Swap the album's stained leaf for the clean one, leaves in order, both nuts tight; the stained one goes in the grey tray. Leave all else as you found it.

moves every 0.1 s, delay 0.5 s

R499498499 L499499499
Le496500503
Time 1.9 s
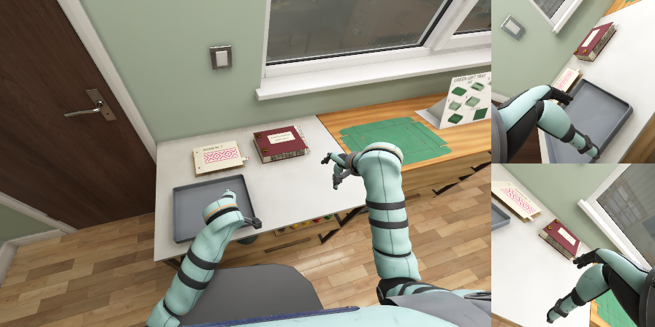C552 R568628335500600500491500600081t513490603i518589604m503590605e582624252 L488645310500600500510500400081t513510603i518411604m503411605e452628229 E495550

Le491501506
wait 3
B501498501
B505490506
B510477514
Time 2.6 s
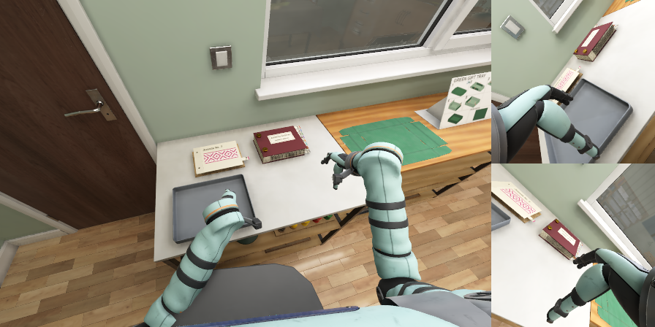C552 R568628335500600500491500600081t513490603i518589604m503590605e582624252 L488645310500600500510500400081t513510603i518411604m503411605e450628230 E495550

B516465522
B520455528
B523449531
B524448532
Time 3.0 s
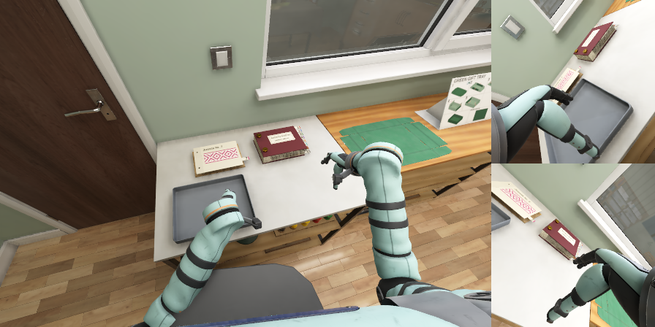C552 R568628335500600500491500600081t513490603i518589604m503590605e583624252 L488645311500600500510500400081t513510603i518411604m503411605e450628231 E495550

B523451531
B520456527
L495498498 B516465521
B511477514
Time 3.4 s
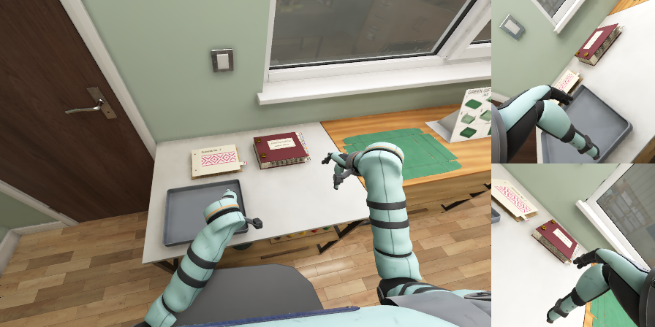C552 R569628335500600500491500600081t513490603i518589604m503590605e581624250 L489645311500600500510500400081t513510603i518411604m503411605e449628231 E495550

B504490506
hold
hold
hold
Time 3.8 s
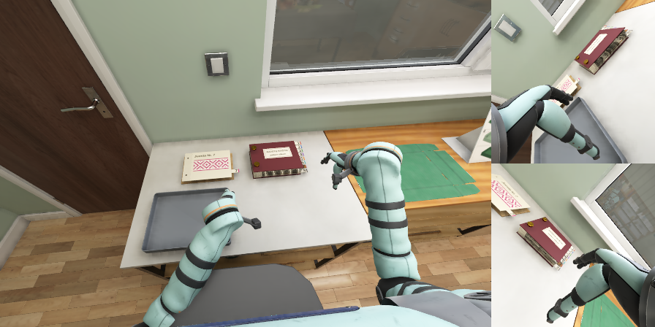C552 R567629335499600500491500600081t513490603i518589604m503590605e579624249 L487645310500600500510500400081t513510603i518411604m503411605e446628229 E495550

hold
hold
hold
hold
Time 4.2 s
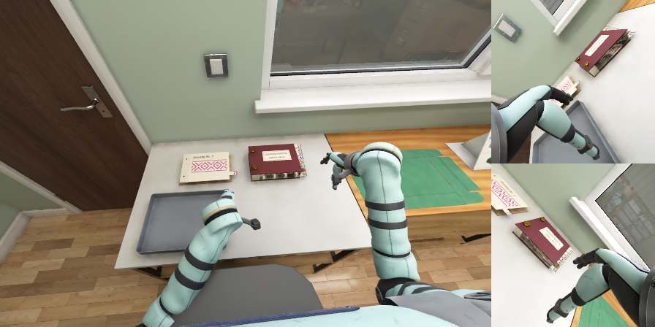C552 R567628334500600500491500600081t513490603i518589604m503590605e581624251 L487645310500600500510500400081t513510603i518411604m503411605e449628230 E495550

hold
hold
E500499
E503484
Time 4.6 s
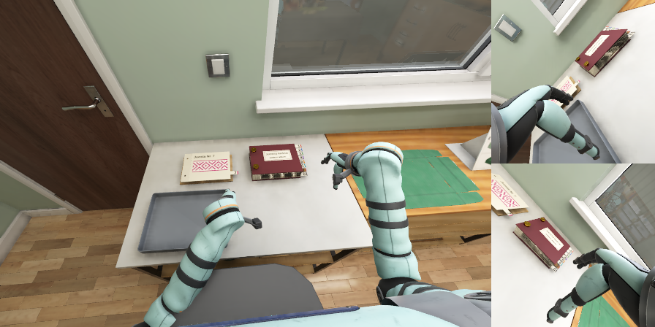C552 R568628335500600500491500600081t513490603i518589604m503590605e582624252 L488645310500600500510500400081t513510603i518411604m503411605e450628230 E495550

E508459
E512436
E513431
E510447
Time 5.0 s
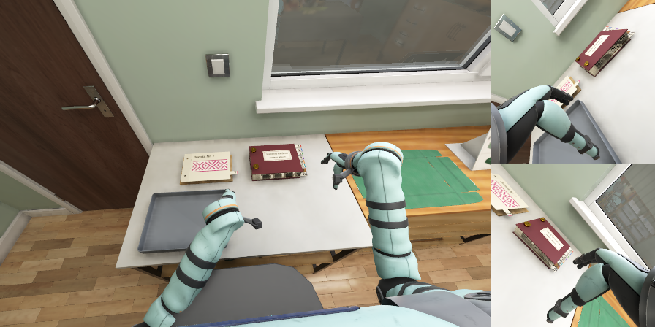C552 R568628335500600500491500600081t513490603i518589604m503590605e583624252 L488645310500600500510500400081t513510603i518411604m503411605e450628231 E495550

hold
hold
hold
hold
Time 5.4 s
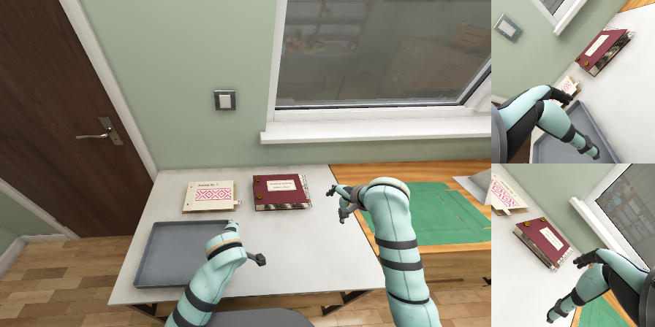C542 R571633331500600500494500600081t513490603i518589604m503590605e583628247 L491649309500600500506500400081t513510603i518411604m503411605e450632231 E497540

hold
hold
hold
Lm500502500
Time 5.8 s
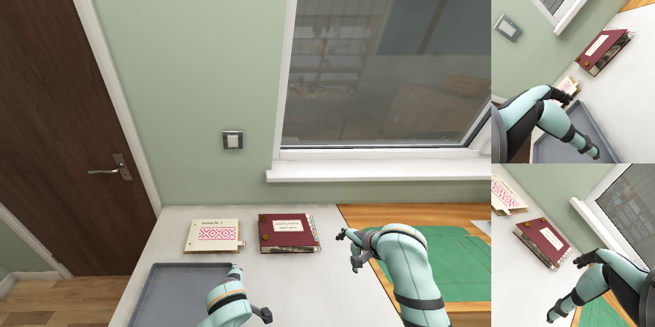C533 R574636328500600500497500600081t513490603i518589604m503590605e584631244 L493653308500600500504500400081t513510603i518411604m503411605e450636231 E498532

Li498500500m500517498
Li496500500m500540486
Li496500500m501548466
Li497500500m502535461
Lm502515470
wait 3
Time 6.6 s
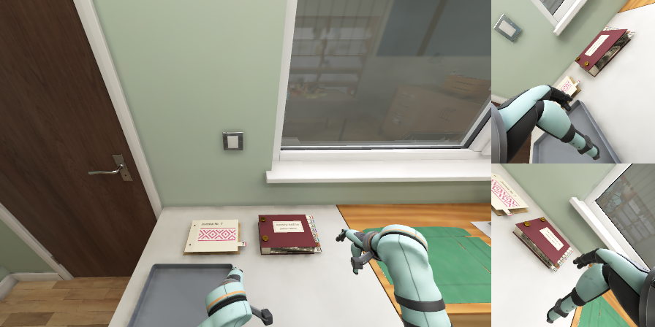C533 R574636328500600500497500600081t513490603i518589604m503590605e584631244 L493653308500600500503500400073t513510603i515411604m503438599e450636231 E498531

L501498501501500499500
L507496505503502497500e495500508
L516492510505504493500e488500519
L525489516508506489500e481498530
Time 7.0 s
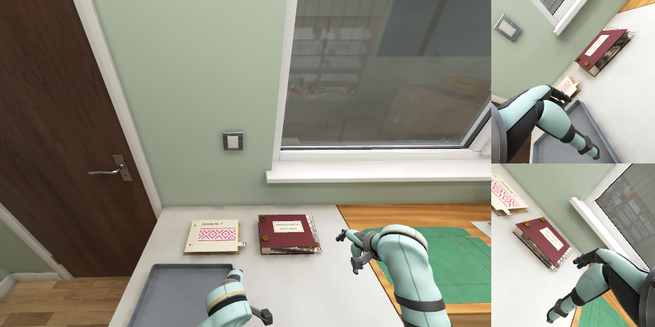C533 R574636328500600500497500600081t513490603i518589604m503590605e584631244 L493653308500600500503500400061t513510603i513411604m505463563e450636231 E498531

L532487521509507486500e475494541
L535486522508509483500e470488551
L533485523506510481500e466480559
L526485526503509480500e463469565
L515483531499506480500e463457567
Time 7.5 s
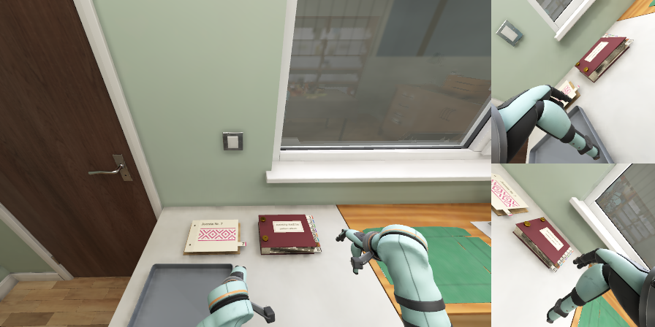C533 R574636328500600500497500600081t513490603i518589604m503590605e584631244 L499651312507600506500506400061t513510603i513411604m506463563e446636239 E498531

L503479537496503481500e464446564
L492472544494500482500e466436559
L482463550492496482500e470429550
L474452553492492482500e473426538
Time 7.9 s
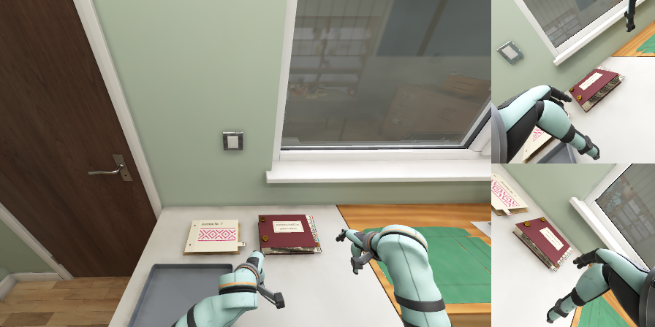C533 R574636328500600500497500600081t513490603i518589604m503590605e584631244 L513646321529595513491517402061t513510603i513411604m506463563e436631257 E498531

L471444552493490482500e478428527
L471440547494490483500e482436517
L473442539496491484500e486446510
L478450529497493487500e489457504
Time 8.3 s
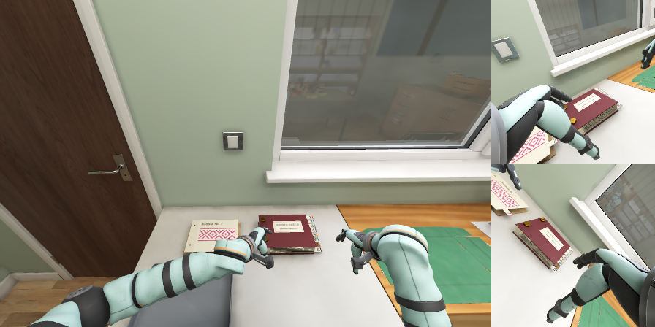C533 R574636328500600500497500600081t513490603i518589604m503590605e584631244 L517637338555583508491515402061t513510603i513411604m506463563e421608285 E498531

L485463518498495491500e495472502
L491479509500497495500e497486500
L497492502
hold
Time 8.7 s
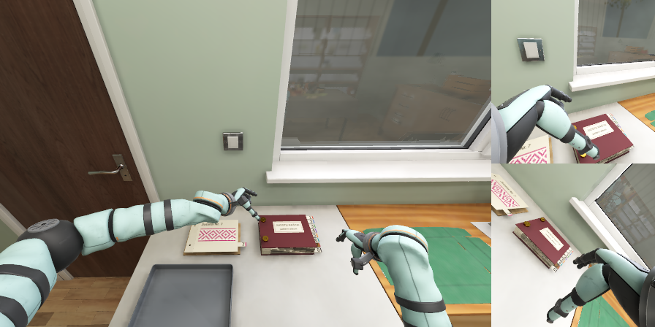C533 R574636328500600500497500600081t513490603i518589604m503590605e584632243 L506614361574566508507505400061t513510603i513411604m506463563e411577297 E498531

L500499498500500500500
hold
R499498500
R494496504501499501500
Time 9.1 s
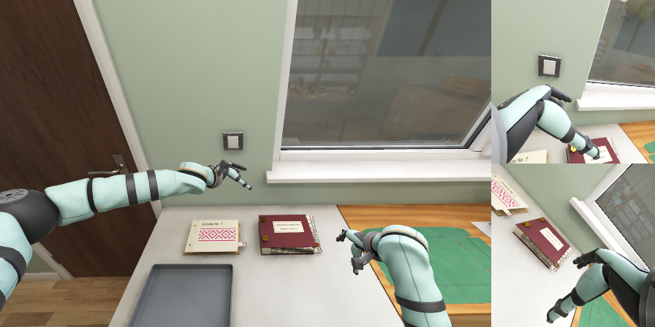C533 R574636328500600500497500600081t513490603i518589604m503590605e584631244 L499597370583555513516500401061t513510603i513411604m506463563e408564298 E498531

R482491512501497503500e503496516
R468485521501494504500e507491528
R455479529502492505500e508485539
R446474533501491506500e508478549
R440471532500491505500e507469556
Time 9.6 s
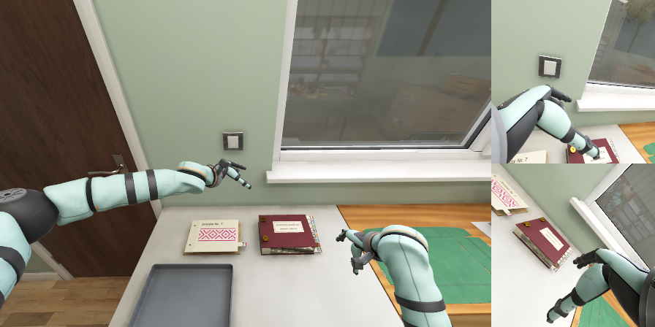C533 R574636328500600500497500600081t513490603i518589604m503590605e584631244 L499597370583554513516500401061t513510603i513411604m506463563e407564298 E498531

R441470529498492503500e507460558
R448469526497495500500e506450558
R459469524497500498500e505442555
R473470524497505497500e504436548
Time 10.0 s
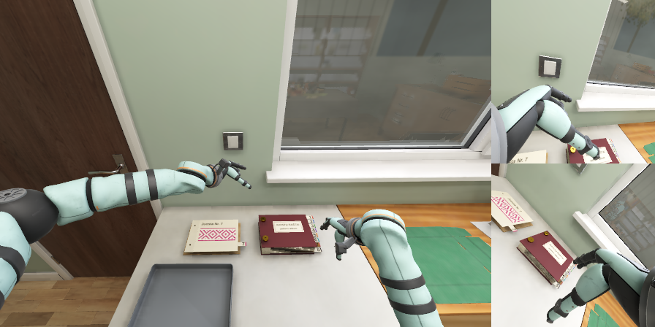C533 R561630337494600501489498599081t513490603i518589604m503590605e586627256 L499597370583555513516500401061t513510603i513411604m506463563e407563298 E498531

R488470526498510496500e503433539
R502467527499515495500e502432530 L500498499
R513465526501518496500e501437521
R519465524503518497500e502444512
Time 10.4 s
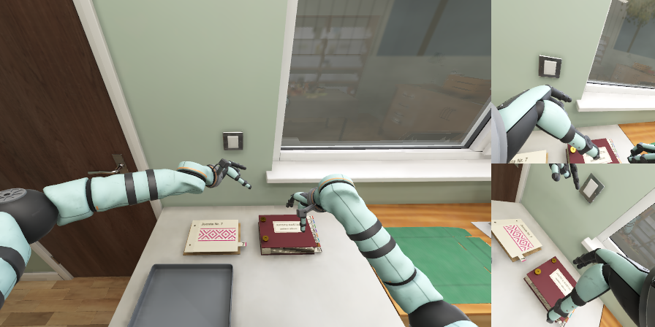C534 R536618350492600497478501597081t513490603i518589604m503590605e589610281 L499597370583555513516500401061t513510603i513411604m506463563e407564298 E498531

R521466520503517499500e502452506
R520471515503515500500e500464503
R515478510503511500500e501476500
R508487504502505500500e500488500
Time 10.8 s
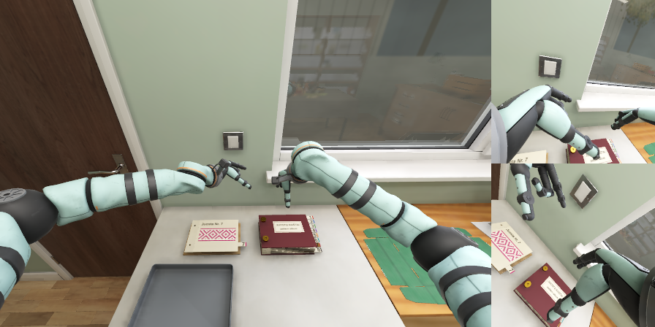C534 R530606362498600494493506600081t513490603i518589604m503590605e590581298 L499597370583554513516500401061t513510603i513411604m506463563e408563298 E498531

R503495501
hold
hold
hold
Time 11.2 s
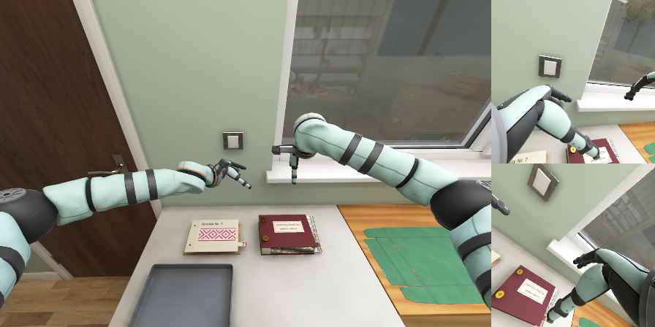C534 R539592372500600498519502598081t513490603i518589604m503590605e591559302 L499597370583554513516500401061t513510603i513411604m506463563e407563298 E498531

hold
hold
R499497497
hold
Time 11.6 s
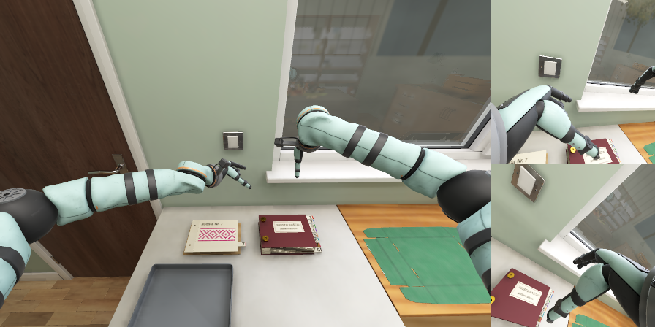C534 R541589374500600500523501597081t513490603i518589604m503590605e591556302 L499597370583555513516500401061t513510603i513411604m506463563e407563298 E498531

hold
R500498498
R500500498 L500501498e502507501
R500506499500501500500e499508502 L500506499e500520500
R500513499e499515503 L500512499e500532500
R500518500e500521504 L500518499e500539500
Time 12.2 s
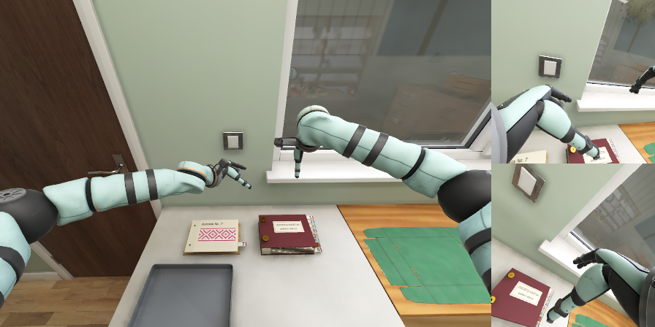C534 R541589373500600500523500597081t513490603i518589604m503590605e592556302 L499597370583555513516500401061t513510603i513411604m506463563e407563298 E498531

R499522500e500524504 L500522499e500542500
R499525499e501526504 L500525500e501543500
R500521499e501523504 L500522499e501537501
R500516498e501520504 L500517498500500500500e500531502
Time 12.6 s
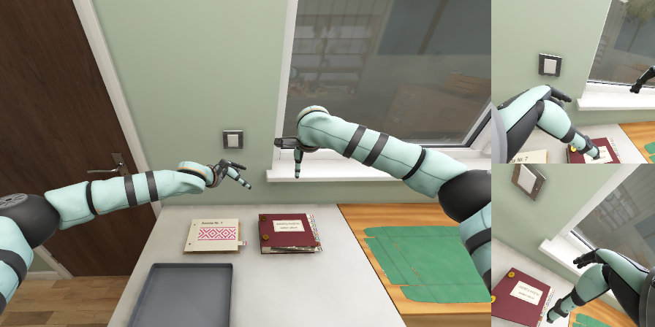C534 R541589373500600500524500597081t513490603i518589604m503590605e592555301 L499597370583555513516500401061t513510603i513411604m506463563e407565297 E498531

R500516498e501520505 L500516498e500530503
R500520499e501522505 L500519499e501533503
R500520499e501523505 L500520499e501534502
R500517499e501520505 L500517499e501530503
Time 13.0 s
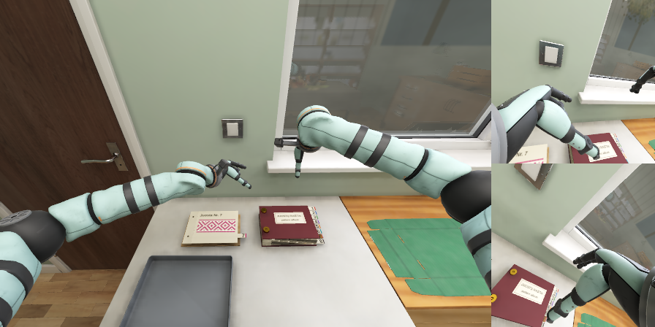C535 R541591370500600499524501597081t513490603i518589604m503590605e593556299 L499599366583555513516500401061t513510603i513411604m506463563e407574293 E498531

R500516499e501519505 L500516499e501529503
R500516498e501519505 L500517498e501530503
R499517498e501520506 L500518498e501531503
R500517499e501520506 L500517499e501532504
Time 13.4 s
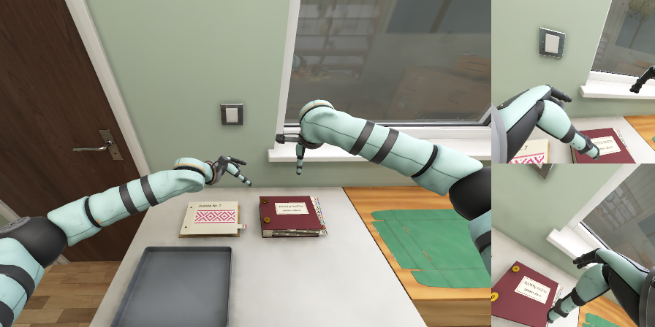C537 R541590366500600500524500597081t513490603i518589604m503590605e594555297 L500598362583555513516499401061t513510603i513411604m506463563e407578290 E498531

R500517499e502520506 L500517499e502534503
R500516498e502518506 L500516498e503535503
R500511497e502515506 L500511498e503532504
Re501509505 L500504498e504524504
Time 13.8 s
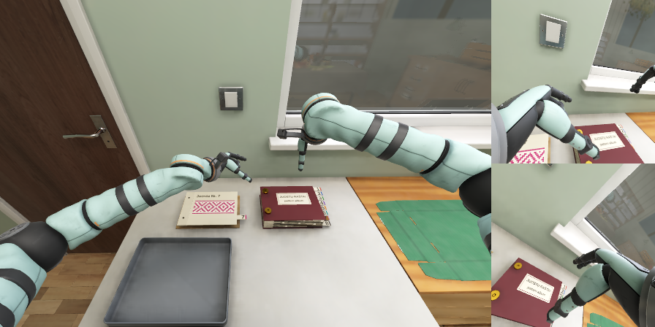C539 R541588361500600500524500597081t513490603i518589604m503590605e596553294 L500596357583555513516500401061t513510603i513411604m506463563e407582286 E498531

L500498498e504513501
R500497498 Le503504499
hold
hold
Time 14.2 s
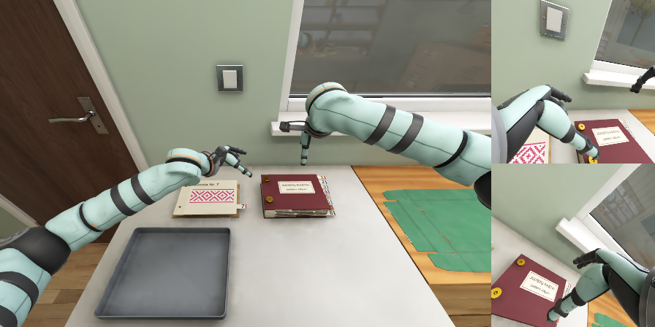C542 R541585355500600500524500597081t513490603i518589604m503590605e598550290 L500593351583555513516499401061t513510603i513411604m506463563e408586281 E498531

hold
Le497493502
L500499499e489476507
L500498498e485462510
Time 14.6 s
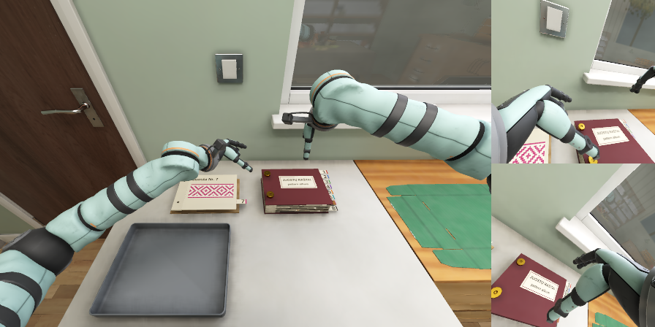C542 R542582353500600500524500597081t513490603i518589604m503590605e599549289 L500590349583555513516500401061t513510603i513411604m506463563e409589280 E498531

Le488457510
Le492456509
L500499499500500500500e496457508
Le500459507
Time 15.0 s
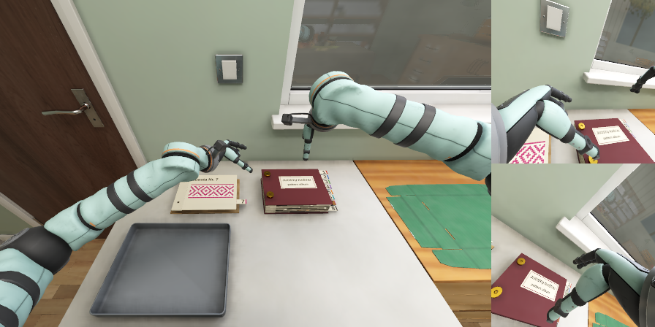C542 R542582353500600500524500597081t513490603i518589604m503590605e598549289 L500590349583555513516500401061t513510603i513411604m506463563e408588281 E498531

L499499499e504462506
Le504474504
hold
hold
